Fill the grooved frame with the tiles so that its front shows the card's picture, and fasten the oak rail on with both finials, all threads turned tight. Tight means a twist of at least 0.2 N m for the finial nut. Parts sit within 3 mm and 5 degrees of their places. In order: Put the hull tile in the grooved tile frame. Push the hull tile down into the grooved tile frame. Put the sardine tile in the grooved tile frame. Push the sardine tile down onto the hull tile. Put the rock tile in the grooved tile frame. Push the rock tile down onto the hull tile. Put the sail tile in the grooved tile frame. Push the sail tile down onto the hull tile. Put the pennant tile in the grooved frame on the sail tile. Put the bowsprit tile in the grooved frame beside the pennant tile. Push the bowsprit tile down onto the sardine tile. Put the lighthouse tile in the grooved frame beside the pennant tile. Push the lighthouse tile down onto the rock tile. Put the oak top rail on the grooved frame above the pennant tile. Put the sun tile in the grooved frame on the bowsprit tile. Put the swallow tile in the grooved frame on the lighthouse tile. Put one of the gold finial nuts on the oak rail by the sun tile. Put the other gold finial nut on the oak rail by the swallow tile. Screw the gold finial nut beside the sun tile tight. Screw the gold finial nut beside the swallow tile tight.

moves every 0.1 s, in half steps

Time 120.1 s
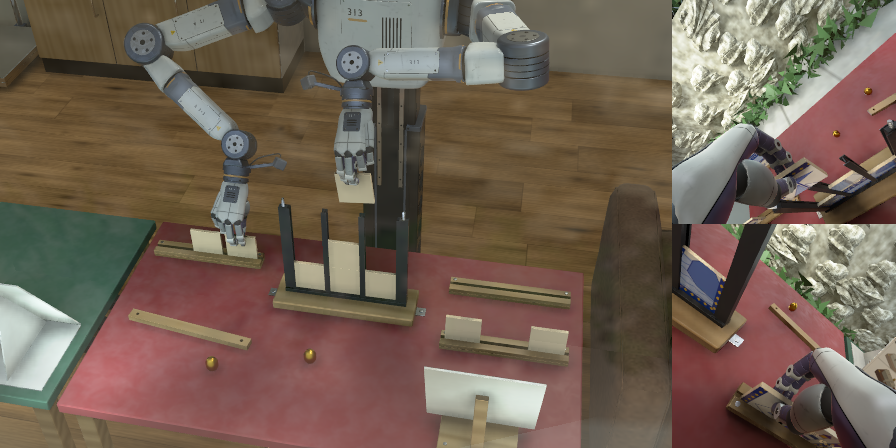C540 R432837642499600500478500402003t515536624i524554625m506554625r490541557l478541551e382747713 L497766606511599497522500598003t515461625i524444625m507443625r490458556l478459551e579708615

Rm500496499r500501499 L460520494
L486526497
hold
L503504499
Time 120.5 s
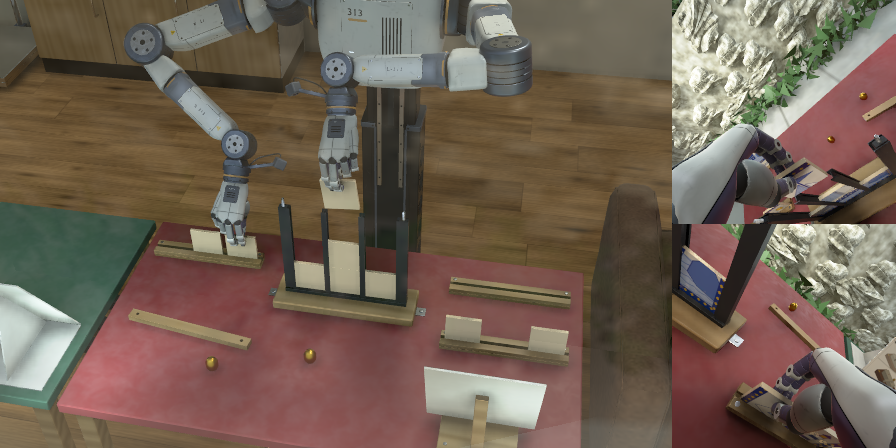C540 R432837642499600500478500402003t515537624i524554625m507554626r490542556l478542551e382747713 L492770606511599497522500598003t515461625i524444625m507443625r490458556l478459551e573710614

hold
Lt502489497r500499500
L499500502498500499500
L500504504497500498500
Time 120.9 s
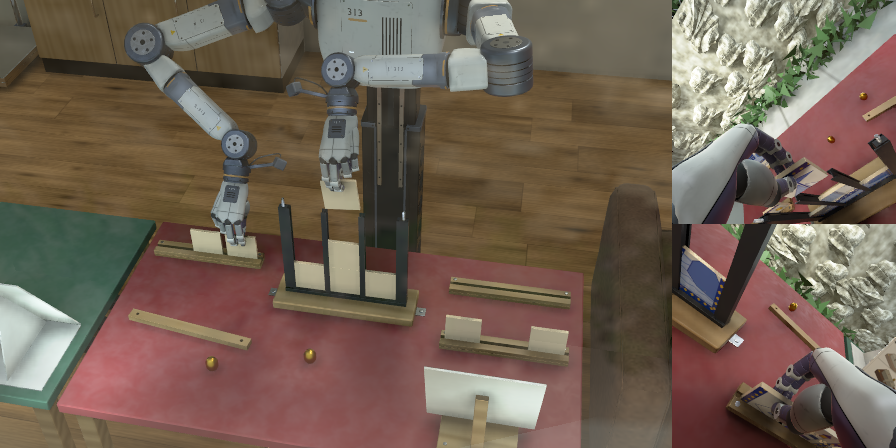C540 R432837642499600500478499402003t515537624i524554625m507554626r490542556l478542551e382747713 L492770606511599497522501598003t515461625i524444625m507443625r490457556l478459551e574710614

L499508506492498498500
L500512504
L499514502
L500512500
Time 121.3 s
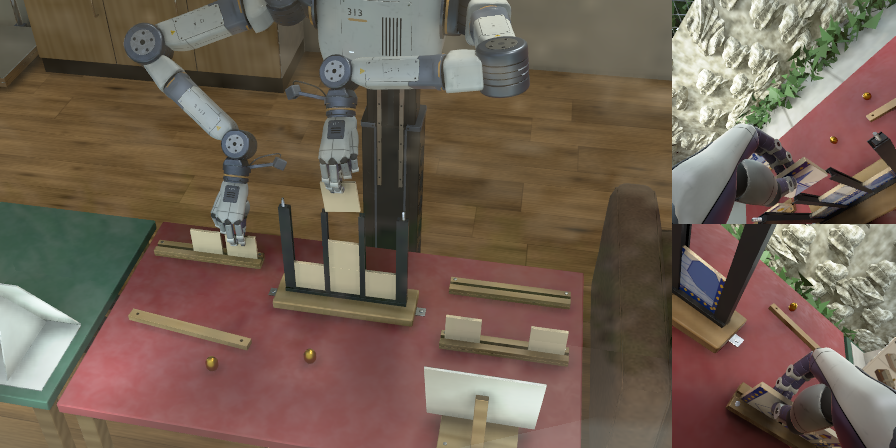C540 R432837642499600500478499402003t515537624i524554625m507554626r490542556l478542551e382747713 L492772606512599493521504598003t515461625i524443625m507443625r490457556l478459551e572711614

L497510501
L495508502
L495506502
L499508502e500498500
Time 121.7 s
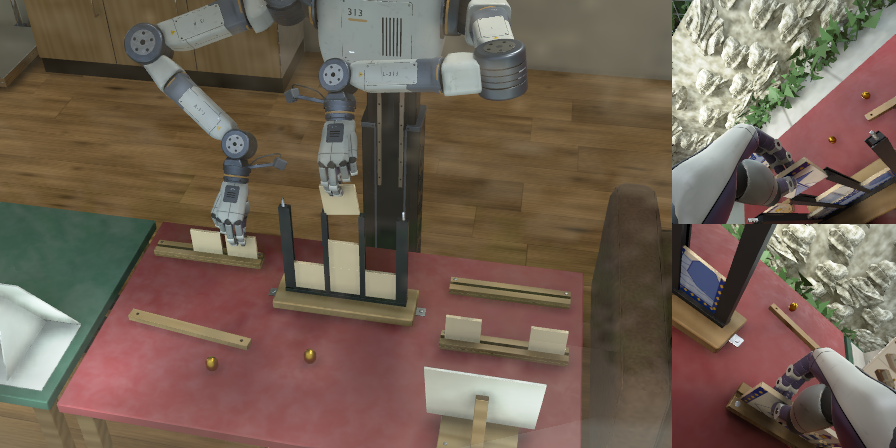C540 R432837642499600500478499402003t515537624i524554625m507554626r490542556l478542551e382747713 L492774606512599493521504598003t515461625i524443625m507443625r490457556l478459551e571712614

L503512499503500504500e507504499
L511516497503500511500e526512498
L514516496503500515500e538518498
L513510498
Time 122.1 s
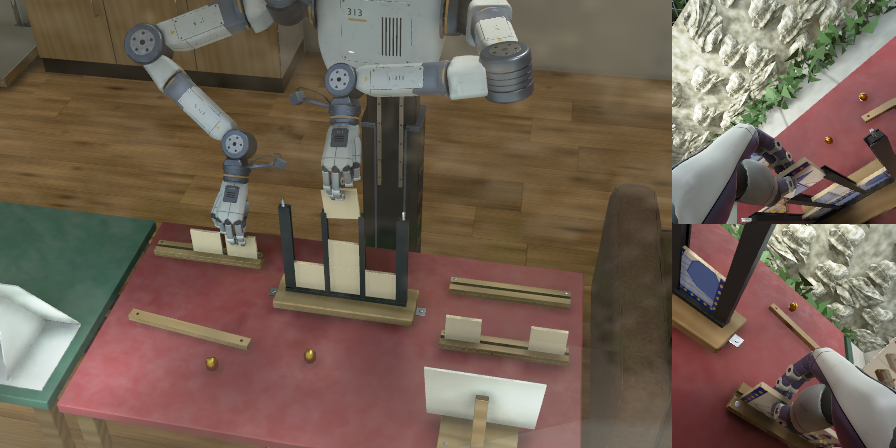C540 R432837642499600500478499402003t515537624i524554625m507554626r490542556l478542551e382747713 L493776606507600495521504598003t515461625i524443625m507443625r490457556l478459551e575714614

L505504498502500505500
hold
hold
L500502500
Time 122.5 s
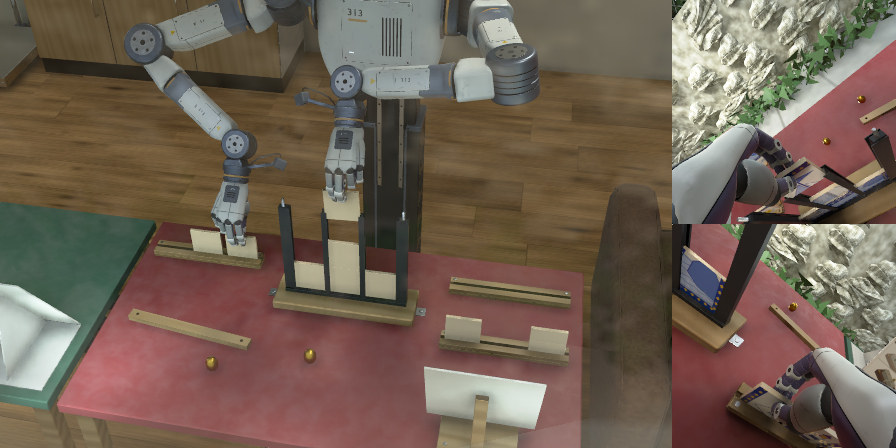C540 R432837642499600500478499402003t515537624i524554625m507554626r490542556l478542551e382748713 L493777606504600496521504598003t515461625i524443625m507443625r490457556l478459551e577715614

L502516501501500503500
Ri499496499m499496498r500501499 L504532500502500505500
L504554500502500505500
L504564497
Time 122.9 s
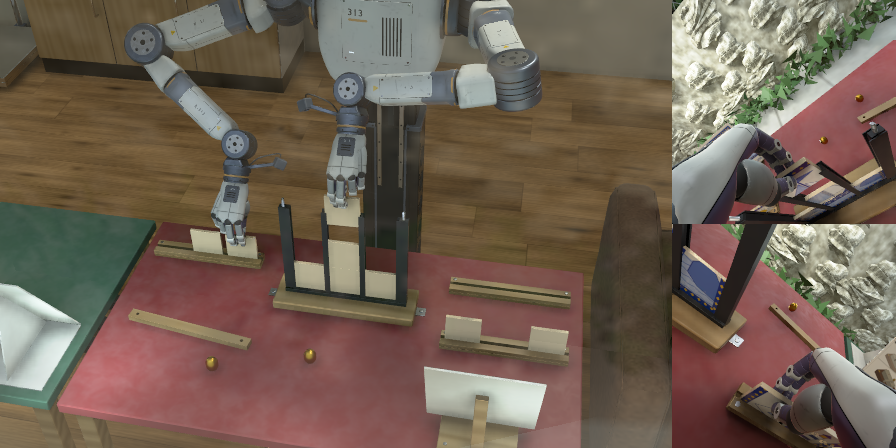C540 R433837642499600500478499402003t515537624i524555626m506555626r490543556l478542551e382748713 L494782606502600496521503598003t515461625i524443625m507443625r490457556l478459551e578719613

L501562498e497532498
L500546500e494518499
L497526501e497514498
L499514502t501492498i499504499m499503499e500508500
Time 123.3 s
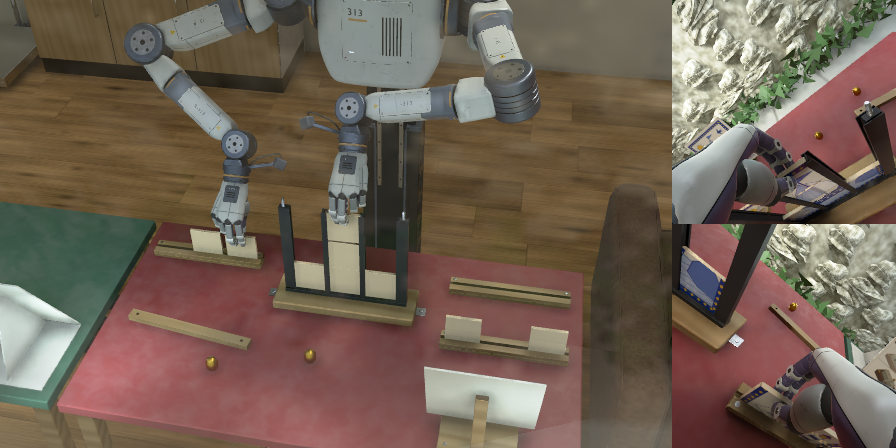C540 R432837642499600500478499402003t515537624i524555626m506555626r490543556l478542551e382747713 L494792606501600496521503598003t515461625i524443625m507443626r490457556l478459551e577724613

Lt500497500i500501500m500501500
Lt500501500i500499500m500499500
Lt500503500i500497500m500497500
Lt500505499i500495499m500495499
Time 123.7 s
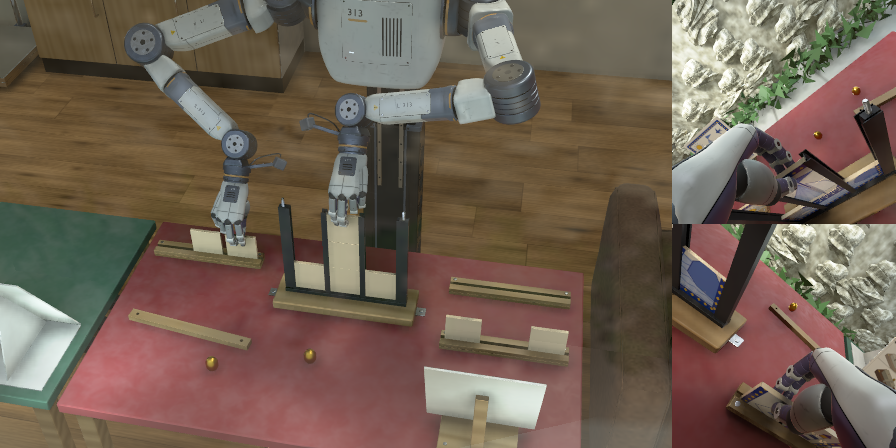C540 R432837642499600500478499402003t515537624i524555626m506555626r490543556l478542551e382748713 L494793606501600496521503598006t515463625i524442626m506442626r490457556l478459551e577724613

Lt500508499i500493500m500494500r500502504l500500503
Lt500506499i500497500m500497500r500501503l500501503
Lt500503500r500502507l501502506
Lr500500504
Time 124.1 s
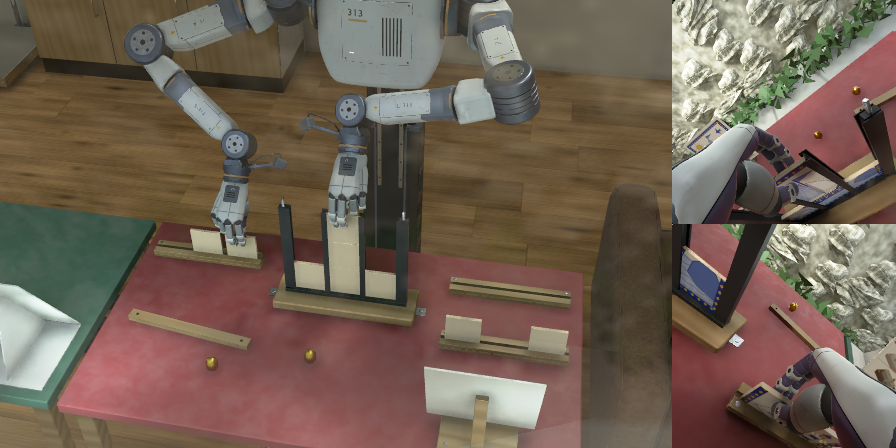C540 R432837642499600500478499402003t515537624i524555626m506555626r490543556l478542551e382748713 L494793606501600496521503598017t515469624i524437625m506437626r490458560l478460554e577724613

Lr500500504l500500503
L500496500r500500502l500500502
L500482500r500500502l500500502
L501464498
